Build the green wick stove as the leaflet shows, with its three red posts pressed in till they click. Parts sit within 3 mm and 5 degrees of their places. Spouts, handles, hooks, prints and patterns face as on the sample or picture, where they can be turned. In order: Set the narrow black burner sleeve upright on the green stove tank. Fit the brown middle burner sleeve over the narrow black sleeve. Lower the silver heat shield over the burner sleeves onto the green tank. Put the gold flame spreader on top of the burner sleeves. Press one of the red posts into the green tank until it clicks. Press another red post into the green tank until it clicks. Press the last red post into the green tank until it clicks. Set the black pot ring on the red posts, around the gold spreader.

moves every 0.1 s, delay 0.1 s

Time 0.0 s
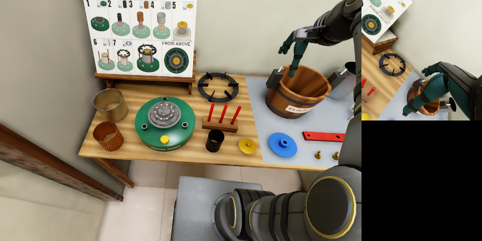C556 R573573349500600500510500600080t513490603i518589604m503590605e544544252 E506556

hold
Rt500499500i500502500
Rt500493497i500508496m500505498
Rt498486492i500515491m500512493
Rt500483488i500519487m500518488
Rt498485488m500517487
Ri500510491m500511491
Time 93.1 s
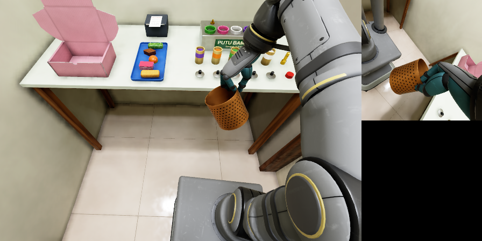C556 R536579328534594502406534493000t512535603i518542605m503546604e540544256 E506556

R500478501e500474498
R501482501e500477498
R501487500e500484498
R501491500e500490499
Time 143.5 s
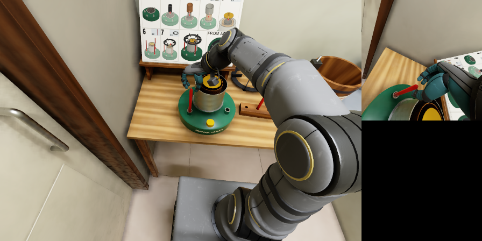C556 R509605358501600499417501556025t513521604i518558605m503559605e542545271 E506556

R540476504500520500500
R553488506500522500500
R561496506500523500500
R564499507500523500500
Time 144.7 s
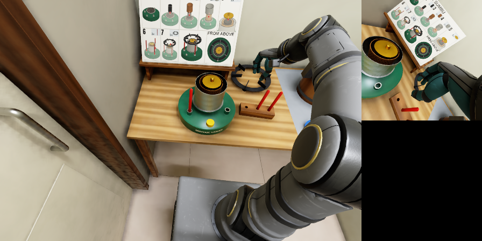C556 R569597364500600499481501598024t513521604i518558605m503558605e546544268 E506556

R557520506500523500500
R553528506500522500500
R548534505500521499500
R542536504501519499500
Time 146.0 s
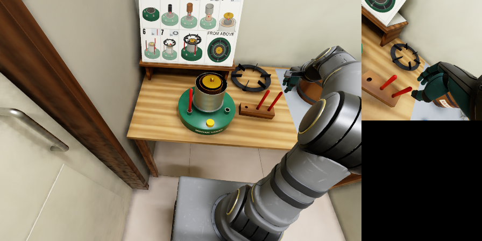C556 R601615368499600500528501596025t513521604i518558605m503558605e554548279 E506556

R497524501
R498533501t500503500i500498500m500498500
R499539501t500505500i500496500m500496500
R500541500i500496500m500496500
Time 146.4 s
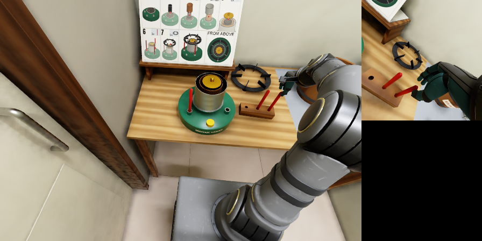C556 R600622368500600500528500596024t513521604i518558605m503558605e555549280 E506556

R500537500t500501500i500499500m501500500
R501530500t500505498i500497499m500499499
R500522500t500504500i500496500m500496500
R500516500
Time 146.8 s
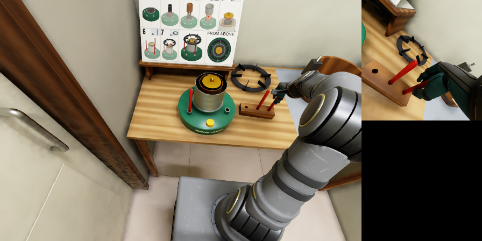C556 R600636368500600500528500596017t513525604i518554605m504555605e558551284 E506556

R500509500
Rt500503500i500496500m500496500
Rt500499500i500496500m500496500
Ri500495500m500496500
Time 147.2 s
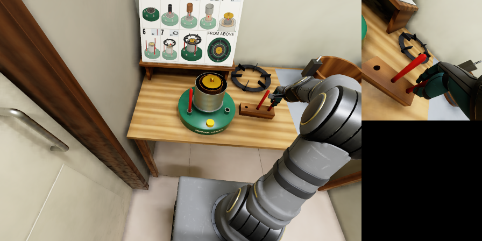C556 R600640368500600500528500596009t513528604i518550605m503550605e560552285 E506556

Ri500495500m500495500
Ri500501500m500495500
Rm500495500
Rt501507498i499496498m500500499
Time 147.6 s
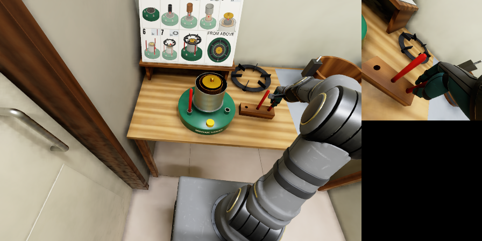C556 R600640368500600500528500596007t513526605i518546606m503545605e560552285 E506556

Rt501513496i499491497m500499498
Rt501511497i499492498
Rt500510497m500497498
R500499500t500510497i500493498
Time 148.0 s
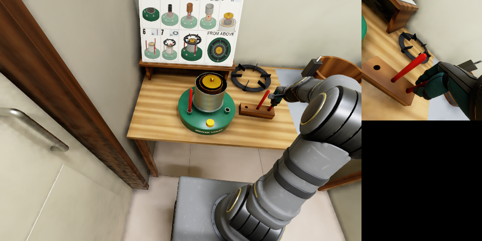C556 R600640368500600500528500596004t513529604i517545605m503546605e560552285 E506556

R500492500i500493497
R500484500501500500500
R498471497
R493464491
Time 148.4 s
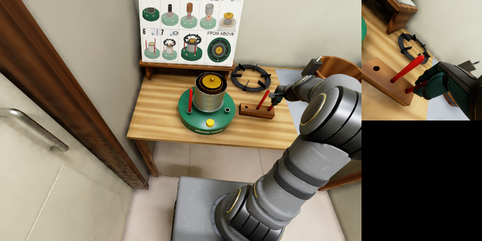C556 R600638368500600500528500596004t513529604i518544605m503546605e559551284 E506556

R482461479500502500500t501512496i499493497m501496498
R472465469500504500500t501514496i499492497
R461468465500505500500t502515495i499491497m501495498
R454472469500505500500
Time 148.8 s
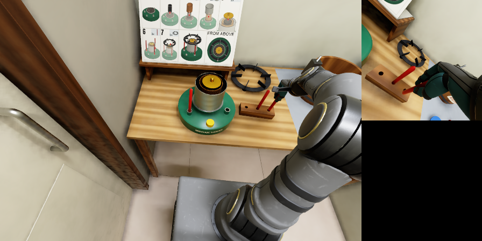C556 R594625362500600501530499595003t512529604i518544605m503546605e551546275 E506556

R447478481499505501500i499490496
R441485494499505501500m500494497
R438492507499506501500
R438497514499505500500
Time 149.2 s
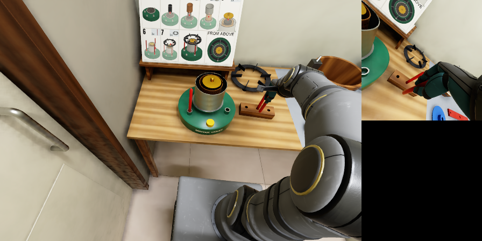C556 R577616354500600501536499593003t513529604i518544605m504546605e542544260 E506556

R442502518500505500500
R447505517500505500500
R461508513
R475510509500503501500
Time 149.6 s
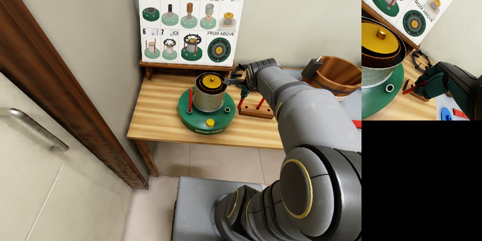C556 R556616359501600500542499591003t513529604i518544605m503546605e539544260 E506556

R489509505
R495505502t501510497i499494497m501496498
hold
hold
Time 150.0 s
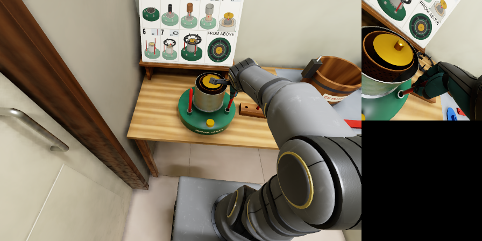C556 R549619361500600500544500590003t513529604i518544605m503546605e540544263 E506556

hold
R501500501
R502503501500500501500
R502506501
R502510501499500501500
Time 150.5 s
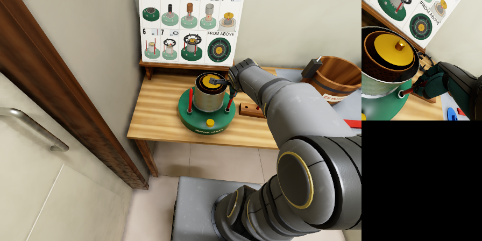C556 R549620361500600500544500590004t513529604i518545605m504546605e540544263 E506556

R501513501
R501515501
R501515500
R501514500
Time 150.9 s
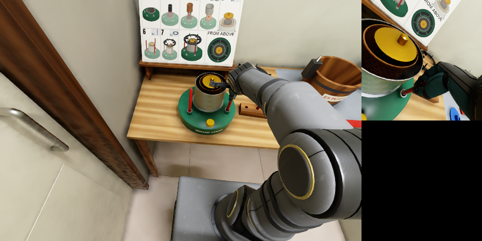C556 R549624361499600499544501590004t513529604i518545605m504546605e541544265 E506556

R500514500
R500512500
R500512500t501511496
R500513500t501513495i499493497
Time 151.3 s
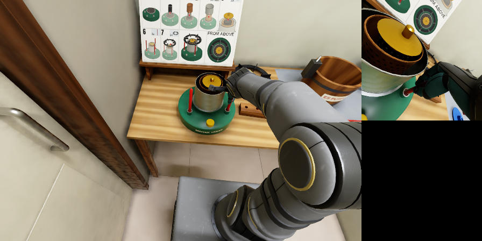C556 R549628361499600500544500590003t513529604i518544605m504545604e542544267 E506556

R500513500t502515495i499492497
R501513500i499492497
R501514500t502516495
hold
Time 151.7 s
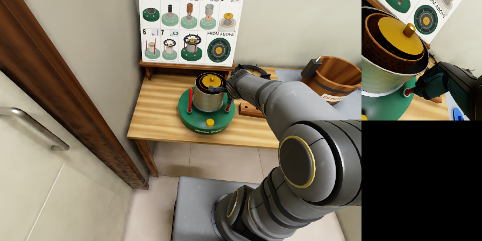C556 R549628362499600501544500590003t513528604i517543604m504545604e542544269 E506556

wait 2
R501510500499501500500t501508497i500496498m500498499
R501506500t500501500i500501500m500500501
R501502500500500500500t500499500m500501500
R501497500t500499500i500502500m500502500
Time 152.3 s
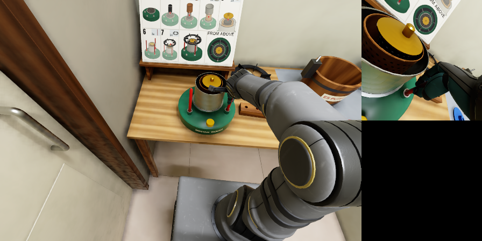C556 R549628362499600501545499589004t512527604i517543604m504545604e542544268 E506556

R501489500t500498500i500502500m500503500
R501478500t500498500i500503500m500503500
R501464500t500492499i500513500m500510500
R500455500t500493500i500513501
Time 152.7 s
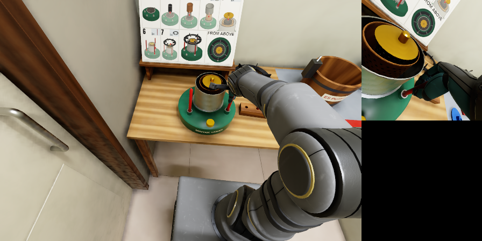C556 R549623361499600501544499590010t512524605i517546604m504549605e541544265 E506556

R500449501t500496500i501510501m500508501
R503449501500502500500t500500501
R518458504500507500500t500502500
R535471507499514500500m500501500
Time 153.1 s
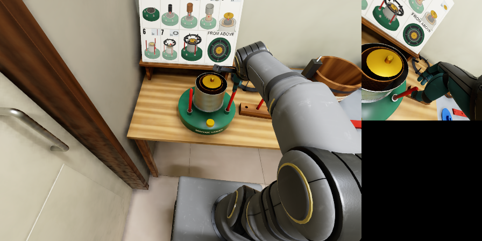C556 R550606361499600502545499589026t512519605i518558605m504557605e538544259 E506556

R552485512499518500500
R560496513499519500500
R563507514500520500500
R561516513500520499500
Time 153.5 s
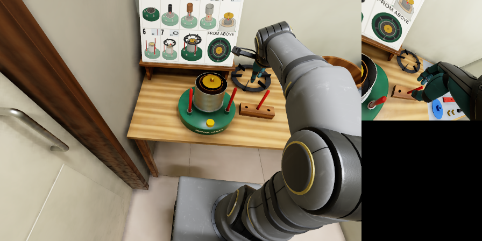C556 R567600365499600501563500578025t512521604i518558605m504558605e541544264 E506556

R553526512500520499500
R544533509499518499500
R530531507500514499500
R519524504500510499500
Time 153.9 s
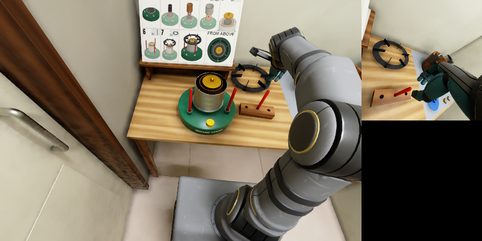C556 R585610369499600500580501561025t512521604i518558605m504558605e548546275 E506556

R509513502
R504506501500502500500
hold
hold
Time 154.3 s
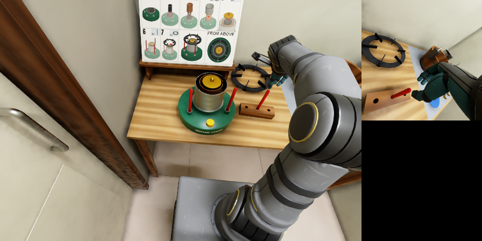C556 R589614370500600500583500555025t512521604i518558605m504558605e551547279 E506556

R500500500
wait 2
R499506500
R497513500
R497524500
R498533501t500503500i500497500m500497500
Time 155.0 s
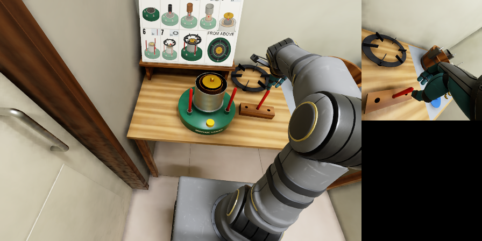C556 R588617370500600500583500555025t512521604i518558605m504558605e551548280 E506556

R499540501t500505500i500495500m500495500
R500543500m500495500
R500538500t501503500i500498500m500499500
R500531500t501507498i500495499m500498499
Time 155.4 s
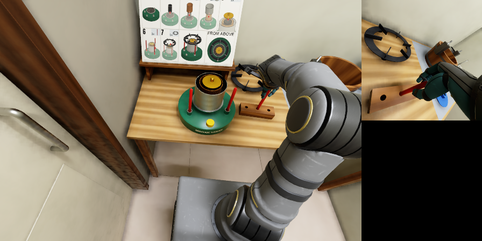C556 R588631370500600500583500555016t512525604i518553605m504554605e552549284 E506556

R500523500t500504500i500495500m500495500
R500517500m500495500
R501510500t500501501i500496500m500496500
Rt500503500i500495500m500495500
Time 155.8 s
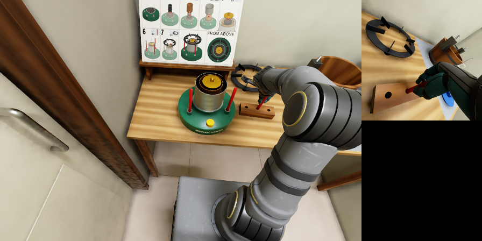C556 R588639370500600500583500555008t513529604i518549605m504550605e553551287 E506556

Rt500499500i500495500m500495500
Rt500501500i500497500m499500500
Rt500507498i499497498m500499499
R500501500t501515495i499495497m500498498
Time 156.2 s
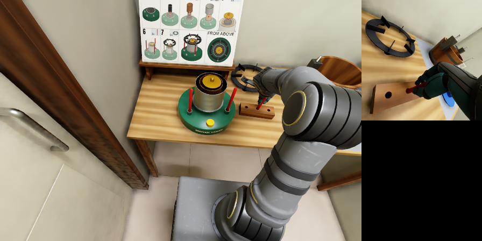C556 R588640370500600500583500555006t513527605i518545606m503547606e553551288 E506556

Rt502518493i499491495m501496497
Rt501511496i500494497m500497498
Rt500511496
Rt500509497i500496499
hold
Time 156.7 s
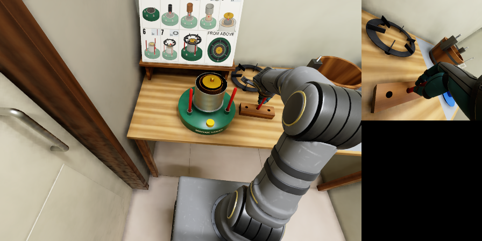C556 R588640370500600500583500555003t514530604i518544604m503548605e553551288 E506556

R501499500
R501493500t500511496i499495497m501496498
R500484501t500510497i499496498m501497499
R497471502500500499500m501496499
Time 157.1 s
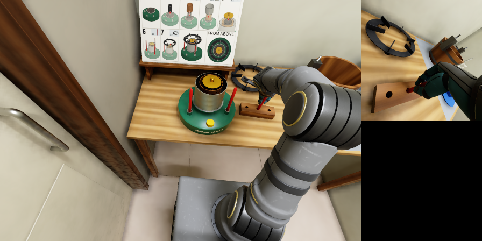C556 R588639370500600500583500555003t513530604i518544604m503548605e553551288 E506556

R491463505
R477461510
R463464517t500511496i500494498m500495497
R453467521t500513495i499493497m500494497
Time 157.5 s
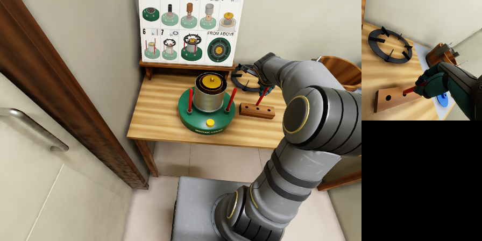C556 R583627372500600500583500555003t513531604i518544604m504548605e551549284 E506556

R449469523t501514495i499492497
R447473523i499493497
R445477524t501514495m500494497e494508518
R444484524
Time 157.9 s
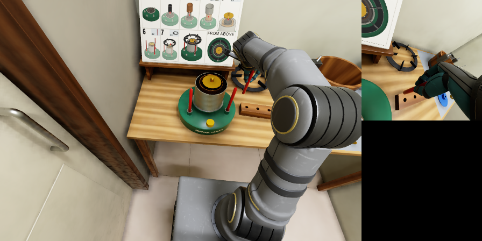C556 R565616380501600500583500555002t513531604i517543604m504548605e547550286 E506556

R443489525
R442495526
R442500526
R446508524
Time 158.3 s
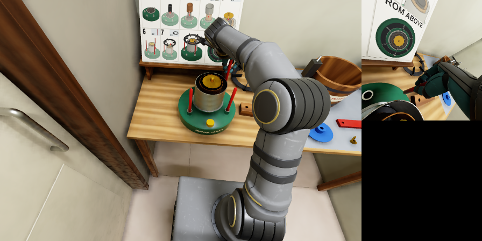C556 R544612389501600500583500555002t513531604i517543604m503548605e544554295 E506556

R453515520
R469519514
R483518507
R495512503
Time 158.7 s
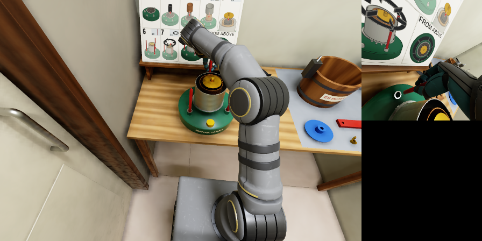C556 R529617395501600500583500555002t513531604i517543604m503548605e537563305 E506556

Rt500509497i500496499m501495498
hold
hold
hold
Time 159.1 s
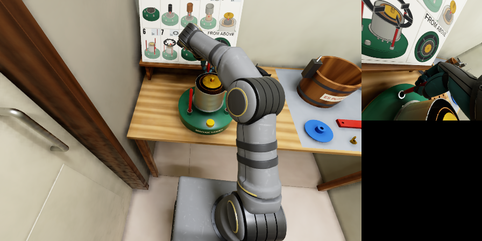C556 R528620396501600500583500555002t513531604i518544605m504548605e536564306 E506556

hold
hold
R502499499
hold
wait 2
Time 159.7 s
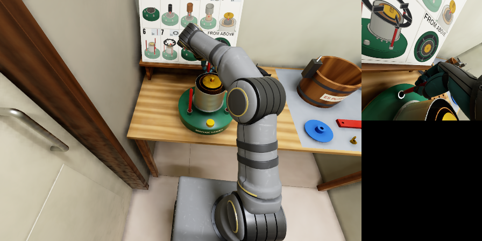C556 R528620395500600500583500555002t513531604i518544605m504548605e536564306 E506556

R500500500500501500500
R500503500499504501500
R500506500499507502500
R501510500499506502500
R501512500
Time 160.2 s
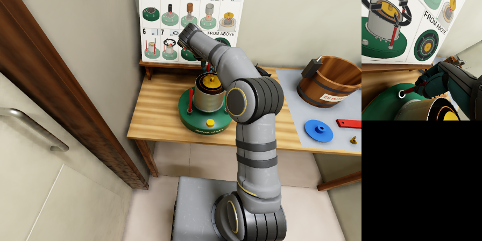C556 R528621395499600499585501552002t513531604i518544605m504548605e536565307 E506556

R501514500500501501500
R500514499
R501514499
R501514500
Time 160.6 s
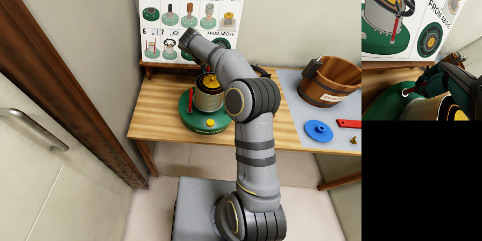C556 R528625395498600499587502549002t513531604i518543605m504548605e536566308 E506556

R501512500
R501513500t500512496i499496498m500494498
R500514500t501514495i499496498m500494498
R500515500t501516494i499493496m500495498
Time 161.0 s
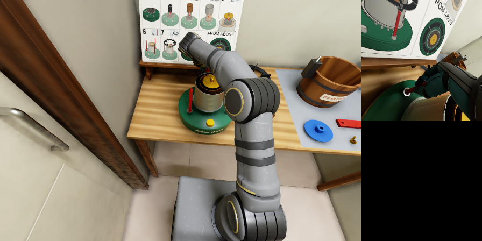C556 R528628396498600500587502549002t513530604i518543604m504547604e536566309 E506556

R500516500
R501516499i500494497
R501516499
R501517499
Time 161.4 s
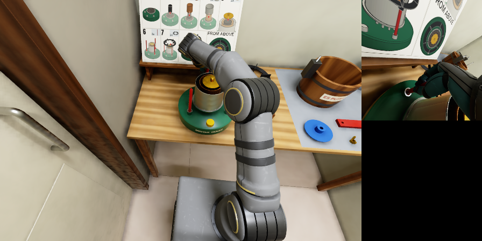C556 R527628396497600501587502549001t514531604i518541603m503547604e536567309 E506556

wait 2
R501513500t500508497i499498499m500498499
R500509500499500499500t499500500i500501500m500499500
R500505500t500499500m500501500
R500500499500500500500t500499500i500501500m500502500
R500490499t500498500i500502500m500503500
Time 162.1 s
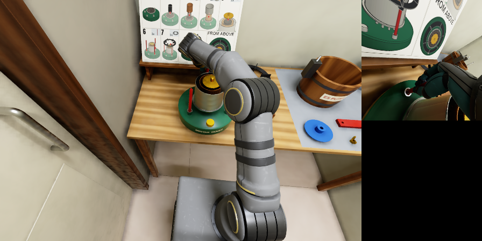C556 R527628396497600501587502549003t514529604i518542603m503547604e536566309 E506556

R500478499t500498500i500503500m500503500
R500461500t499491500i500513501m500509501
R501451500t499493500i500515501
R507448501502500501500i500513501
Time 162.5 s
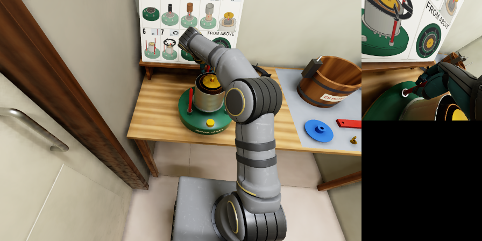C556 R527622395497600500587502549010t514526604i518547604m503552605e536565307 E506556

R516452503505500502500t499499500i500504501m500501500
R534467506510500505500t499500500i500500501m500501500
R551484510515501508500m501500500
R561504511519501510500m500501500
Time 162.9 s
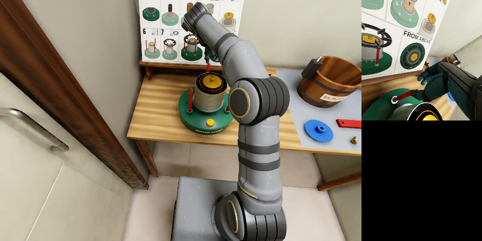C556 R532605397495600506587502550024t513521604i518558605m503557605e538561304 E506556

R563518512520500511500m500499500
R560530511520500511500m499500500
R558536511520500511500
R556539510520500510500e523501496
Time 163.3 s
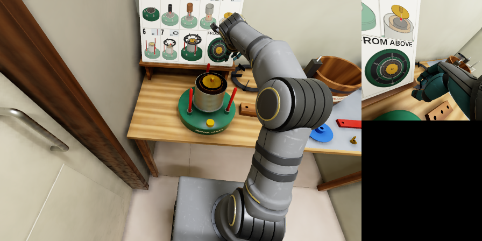C556 R553609402482594528587501550023t513521604i518557606m503557605e547555296 E506556

R556540511520500510500e522506504
R556541511520500510500m501500500
R556541511520500511500
R555541511519500511500
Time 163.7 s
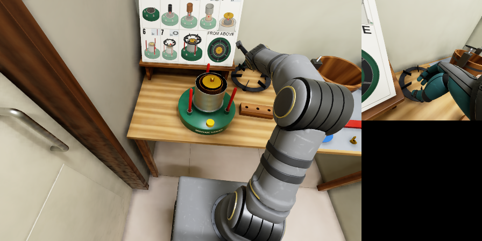C556 R573623407471582550587500549023t513521604i518557606m503558605e555557296 E506556

R555540511519500510500
R553538512519500510500
R549535511518500508500
R539528509514500507500
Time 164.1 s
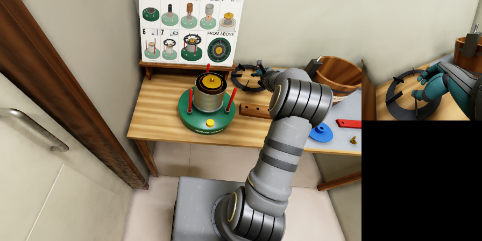C556 R592637411461564567587501550023t513521604i518557606m504558605e559566306 E506556

R527520506510500505500
R514510504506500503500
R506504502
hold
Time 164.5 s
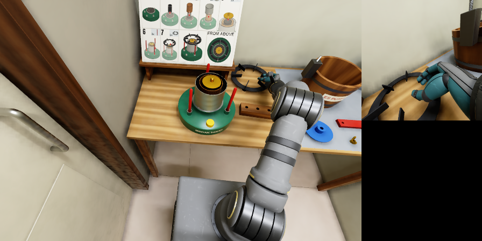C556 R603645413457551574587501550023t513521604i518557606m504558605e566577311 E506556

R501500500
hold
hold
R500505500
R500512500
